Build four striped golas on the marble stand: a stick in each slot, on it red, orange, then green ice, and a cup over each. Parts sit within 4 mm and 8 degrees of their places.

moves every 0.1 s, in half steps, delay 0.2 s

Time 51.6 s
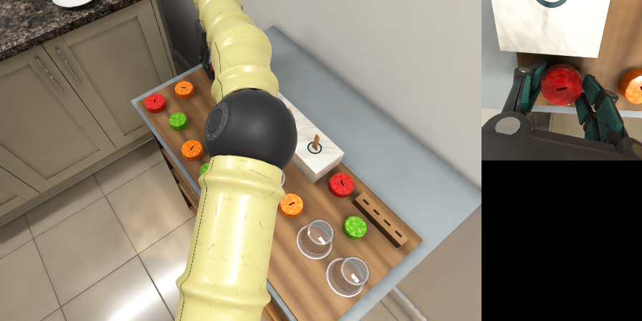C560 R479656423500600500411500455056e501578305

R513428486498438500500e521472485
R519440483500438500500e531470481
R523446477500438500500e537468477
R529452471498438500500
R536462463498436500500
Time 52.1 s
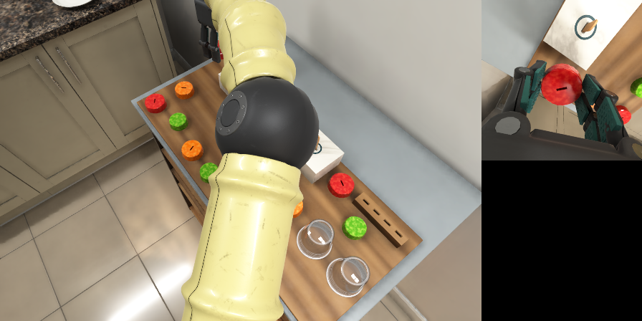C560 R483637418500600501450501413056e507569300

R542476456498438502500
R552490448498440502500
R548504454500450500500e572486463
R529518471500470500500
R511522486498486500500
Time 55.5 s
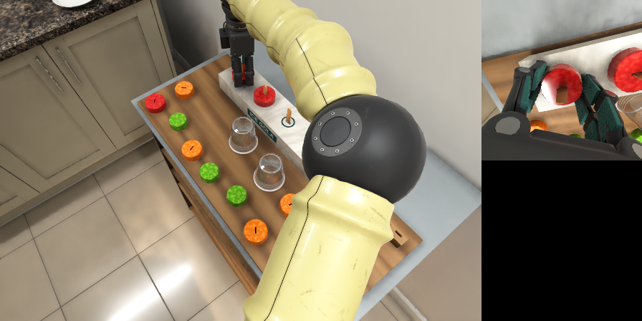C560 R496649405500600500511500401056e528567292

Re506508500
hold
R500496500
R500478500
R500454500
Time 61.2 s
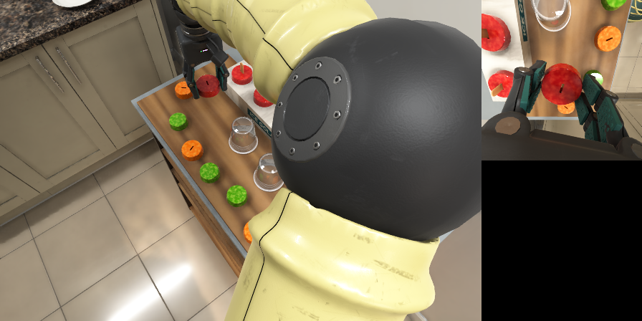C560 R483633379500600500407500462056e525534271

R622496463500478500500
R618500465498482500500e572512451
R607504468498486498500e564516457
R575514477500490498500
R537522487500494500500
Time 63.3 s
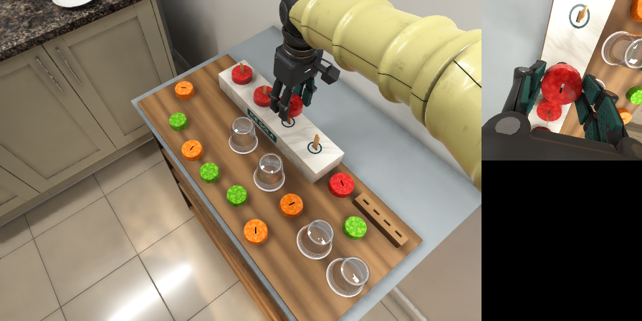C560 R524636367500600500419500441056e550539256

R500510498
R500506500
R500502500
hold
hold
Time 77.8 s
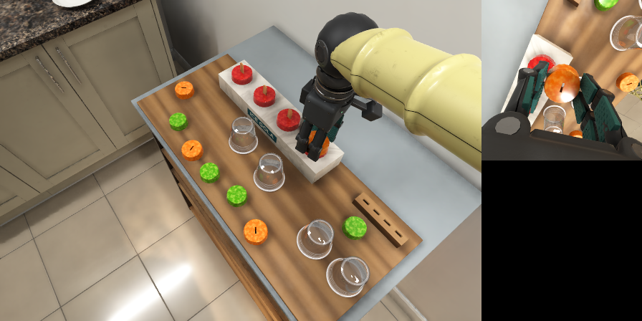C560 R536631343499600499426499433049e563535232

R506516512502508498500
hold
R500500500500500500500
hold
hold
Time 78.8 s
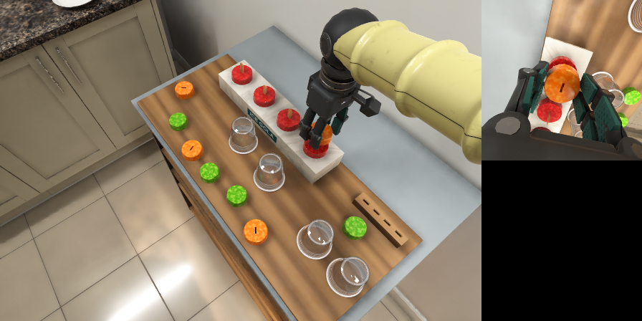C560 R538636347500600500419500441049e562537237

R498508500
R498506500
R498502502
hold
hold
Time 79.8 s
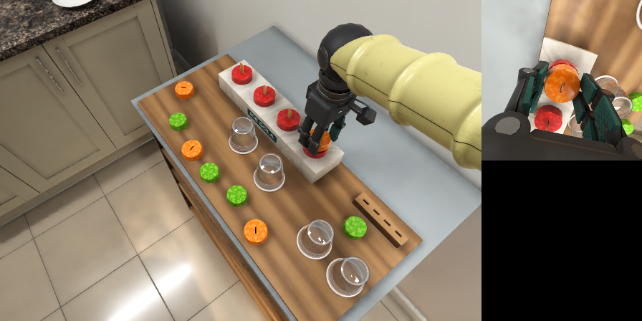C560 R538644347500600500419500441049e562539239

R498500500500500500512
hold
hold
hold
R500494498
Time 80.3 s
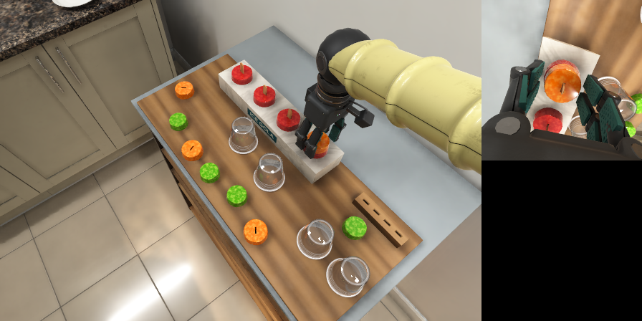C560 R538644348500600500419500441061e562539240

R500472500
R496450498e499486482
R483448481500504500500e497478472
R470460461500510500504e491468464
R447480432500520500500e488458451
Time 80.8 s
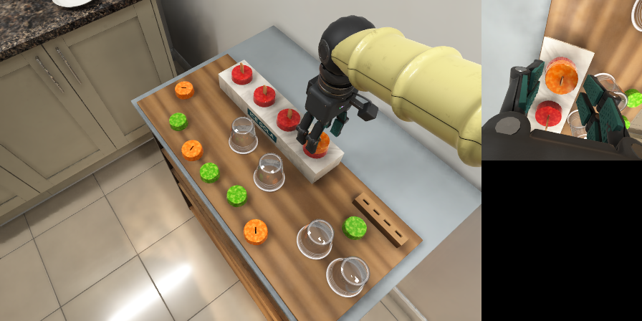C560 R537636346500600500419500442061e562536236

R426496409500530500500e482450443
R418506399500536500500e474448443
R418514397498538500500e466448449
R418526399498540502500e460450458
R422538399498540502500e455452468
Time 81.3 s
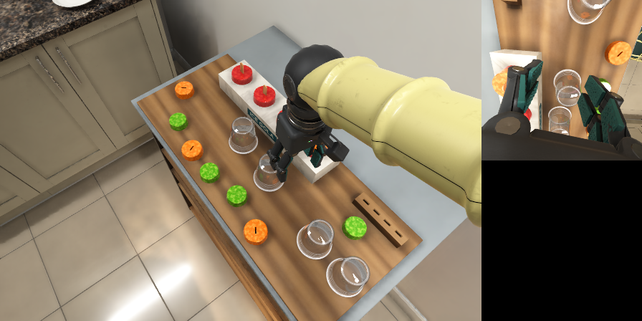C560 R518635322500600501406501467065e555522221

R431558413500534500500e456464494
R445576432500530500500
R468572461498520502500
R487554485498510502500
R498530496
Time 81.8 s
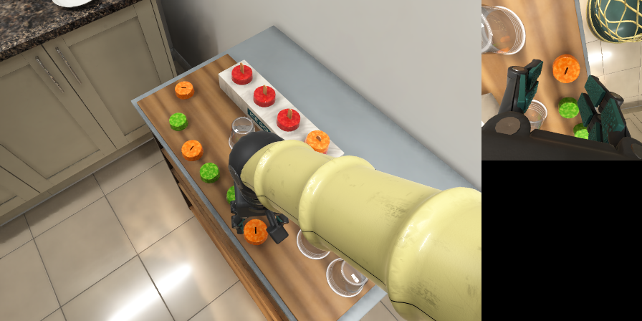C560 R502652301500600500400500496065e543513222

hold
R498500500
hold
hold
hold
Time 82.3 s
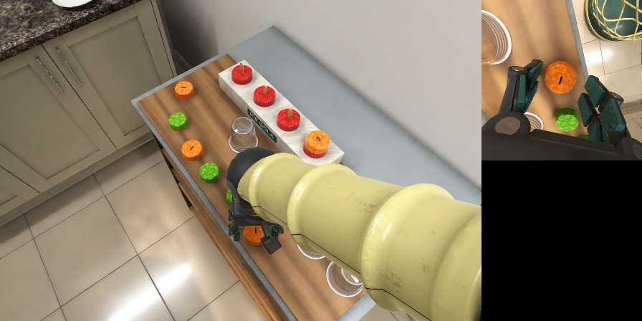C560 R502655301500600500400500498065e542513225

R500500502
hold
hold
hold
R500520500
R502538500500502500500e499512528
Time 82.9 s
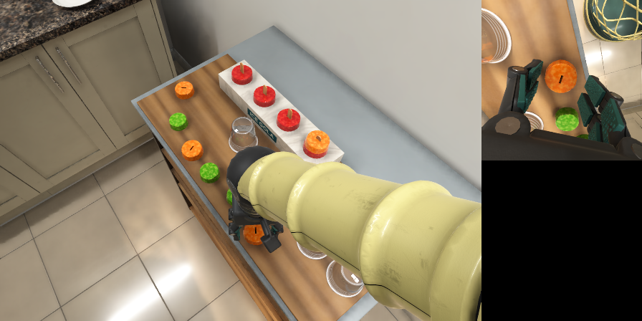C560 R502656301500600500400500498065e542514225

R502536500e499510526
R502520498e497504514
R498506498e498500506
R498500500500500500478
hold
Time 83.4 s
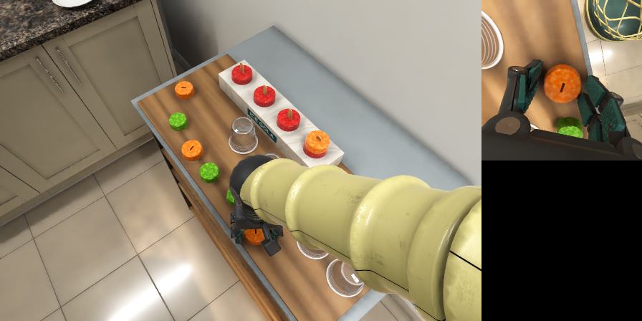C560 R503663301500600500400500498065e542516230

hold
hold
R498496502
R500476502
R502450504500496500492
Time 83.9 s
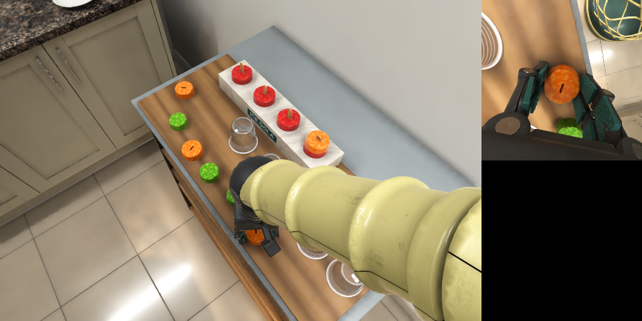C560 R503662301500600500400500498049e542516230

R505424520502490500500e522496451
R512410541500482500500e528504457
R523414567498476500504e529514483
R528428589498474500500e527524513
R534448601500472500500e522532539
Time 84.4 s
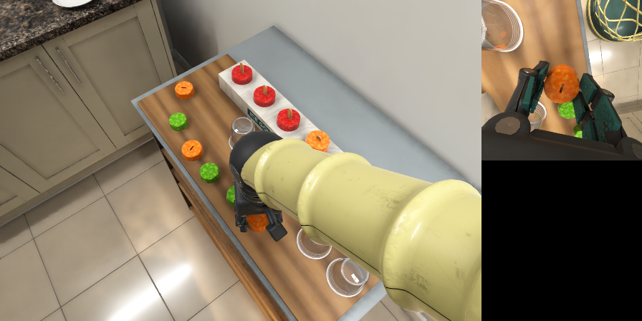C560 R505645307500600500401500488048e547515221

R538462610500470500500e518538553
R540474612502468498500e513542565
R539482616502468498500e509544570
R537488618502470500500e505546576
R537494616502472500500e499548578
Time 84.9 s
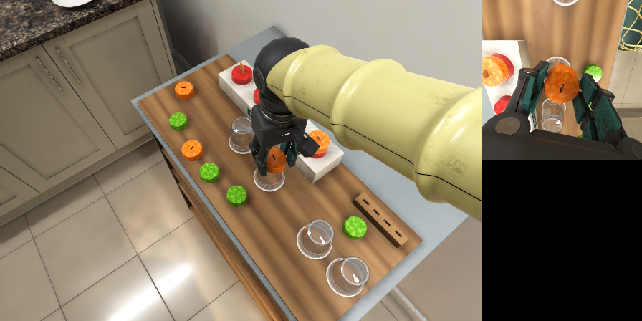C560 R514632336500600500408500461049e552526235

R536500612502476498500e493548578
R530506599502482498500e489546572
R519518567502488498500
R509526532
R504518510502498498500
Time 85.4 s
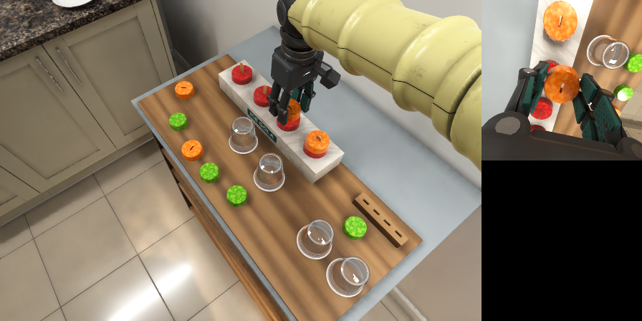C560 R523631364499600499418499442049e551538254

hold
hold
hold
hold
R500504502
R500508502500502502500
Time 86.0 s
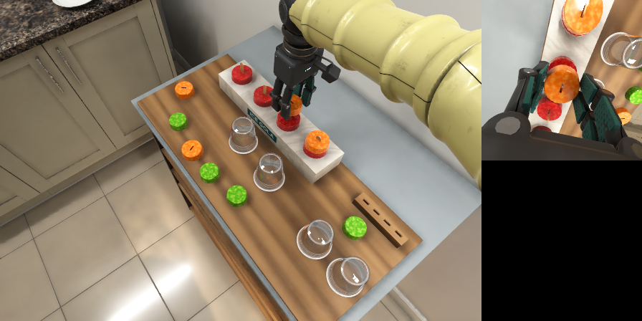C560 R524635367500600500419500441049e550539255

R500512500
R500510498
R500508498
R500508500
R500506500
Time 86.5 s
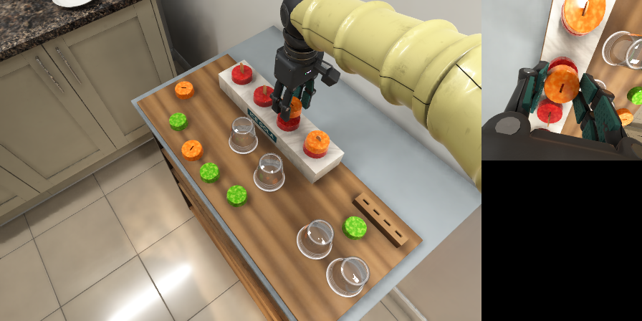C560 R524637367499600500419500442049e551540256

R498502500
hold
hold
hold
hold
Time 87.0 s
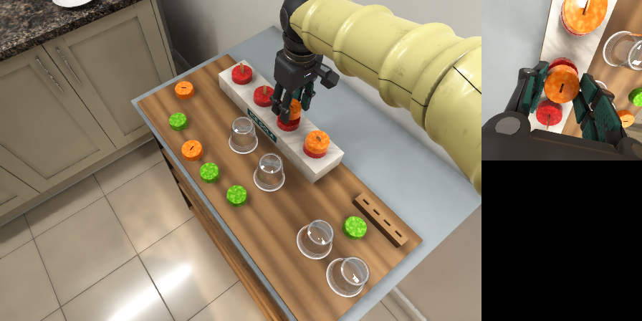C560 R524638367499600500419500442049e551540256

R498516500
R498532500
R500532502
R500518500
R500506498
R498502498500500498512
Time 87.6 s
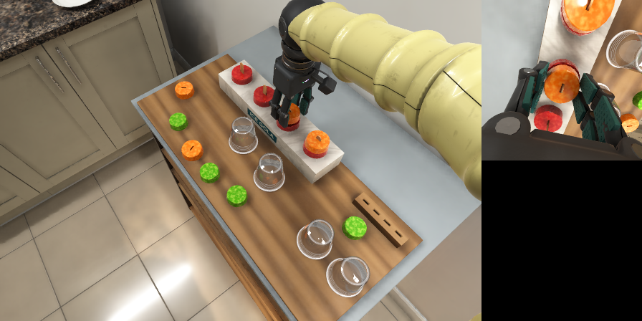C560 R524644367499600500419499442049e551542258

Re504506500
hold
hold
R500494500
R500474500
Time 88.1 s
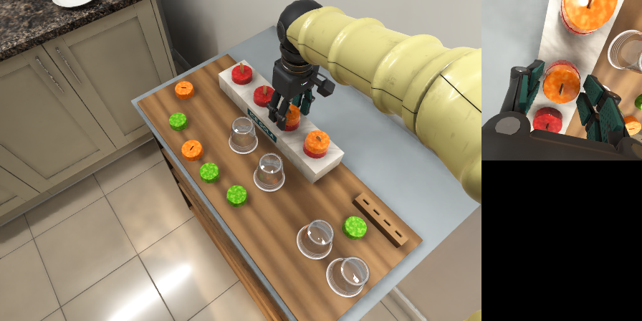C560 R524644367500600500419500442061e551543258

R496454500
R484450497500506500500
R464456495500514500504
R430474487500526500500
R401494480500540500500e446458506
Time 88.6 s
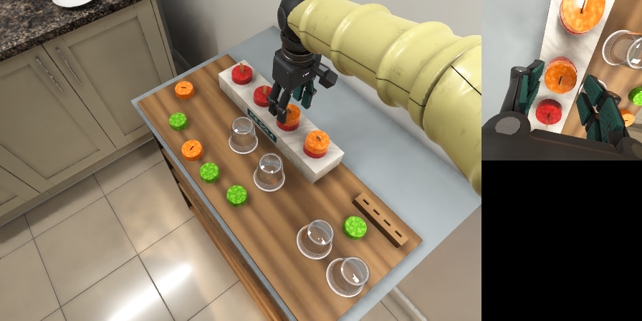C560 R522635366500600500417500445061e548537256

R387502477500552500500e433454511
R385506477500560500500e421450513
R387512475500564500500e411452514
R389518477500562500500
R391528478500562500500
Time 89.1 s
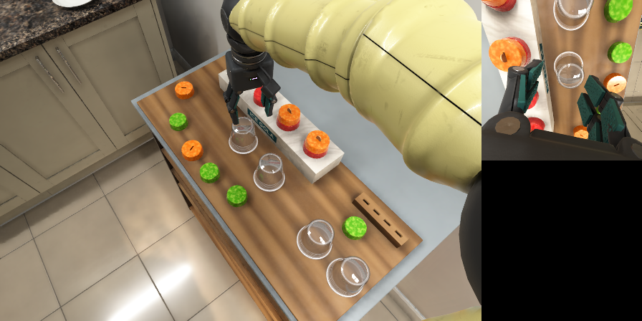C560 R494635361500600500401500487065e528525258

R393540480500560502500
R407560482500552502500
R430572487500542500500e429504535
R460566492500528502500
R486548495500514502500
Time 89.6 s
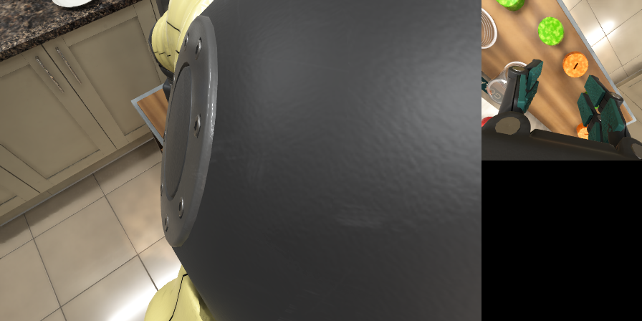C560 R467647355501600500408501540065e502519266

R500524498
hold
hold
R500520500500502500500
R500540500
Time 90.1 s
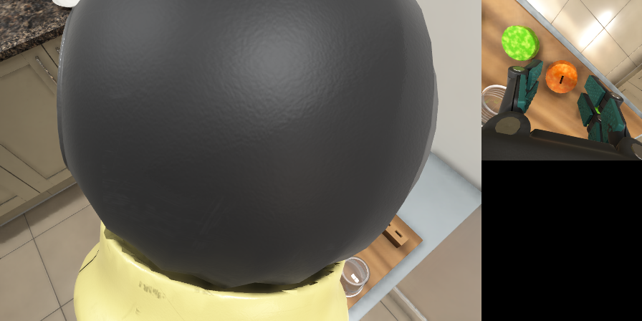C560 R464655354500600500413500549065e500521269

R500536500500502500500
R502518500
R502506496
R500502498500500500478
hold
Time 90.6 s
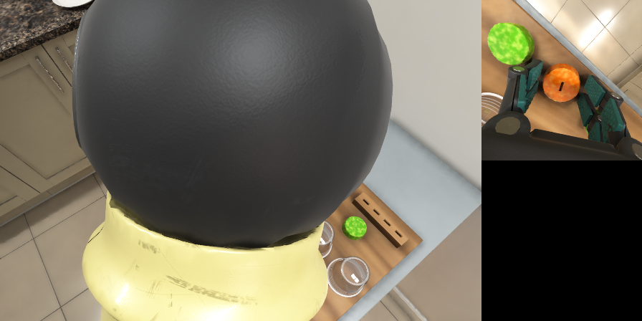C560 R464662354500600500414500550065e498524272

hold
hold
R498496500
R500474500500496500500
R504448502500490500493
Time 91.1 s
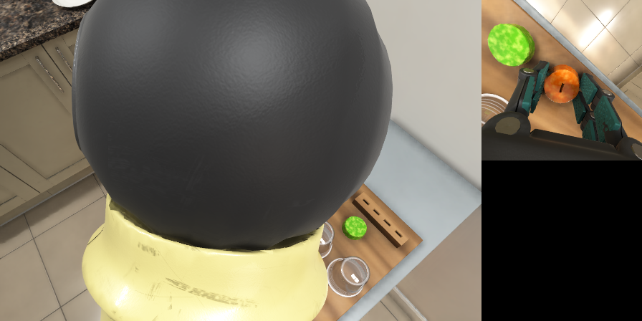C560 R464662354500600500414500550049e498524272

R518418511500474500500e543482466
R535400525500458500504e567492465
R558410540500446500500e583510477
R576428551500438500500
R586448560498434500500
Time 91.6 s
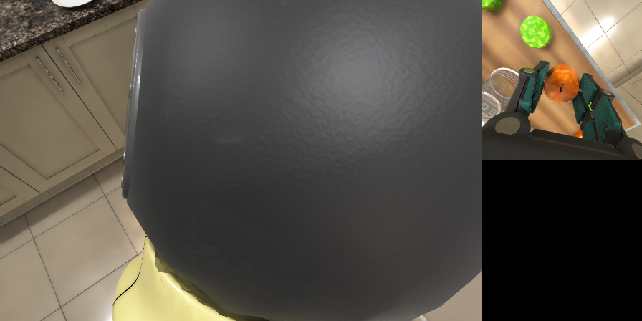C560 R469643358500600500404500528048e511521264

R590466562498436500500
R597478564500436500500
R601486566502436500500e567566521
R599494564502444500500e555566524
R590502560500456498500e537560528
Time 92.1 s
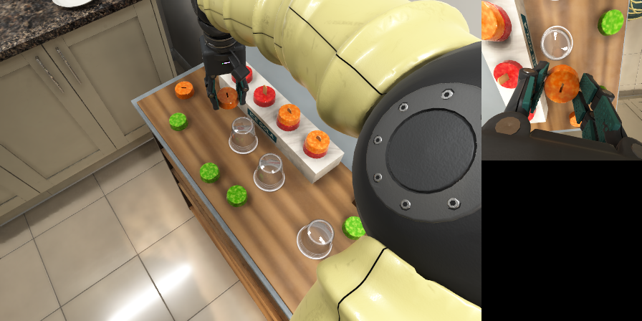C560 R493631374500600500405499468048e532535268

R558516540500472498500
R529524521502484498500
R510518508502494498500
R498506502
hold
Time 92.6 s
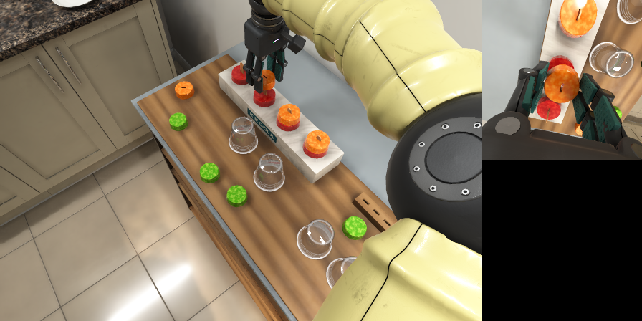C560 R511634386500600500419500441049e538546273

hold
hold
R500500500
R500502500
R500506500
R500510500500502500500
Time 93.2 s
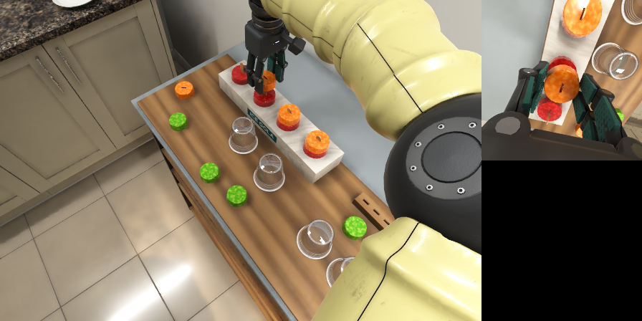C560 R510635386500600500419500441049e538546273

R498510500
R498510500
R500510500
R500506500
R500502500
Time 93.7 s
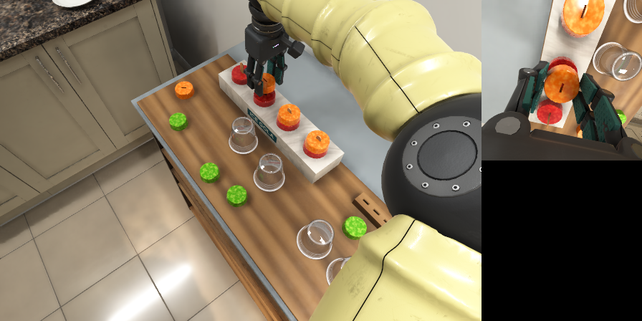C560 R510637386500600500419500442049e538547273

hold
hold
R500518500
R500534500
R498532500
R500516498
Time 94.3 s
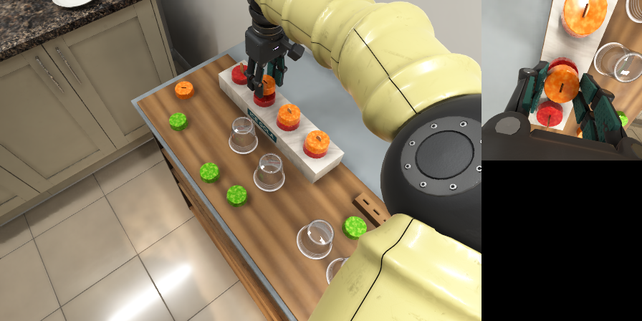C560 R510641386500600500419500442049e538548274

R500506498
R500502500500500500512
hold
hold
hold
